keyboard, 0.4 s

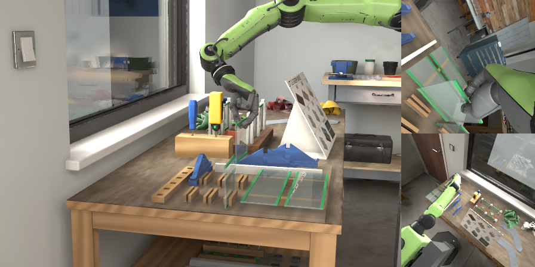R 117 265 1502, -10 87 -49, 97 -3 -26, 0, tips 15 38 124, 24 54 125, 7 53 125, -10 39 61. Base. Camera 451, 0 19 98, 100 0 0

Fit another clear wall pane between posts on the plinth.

> r41
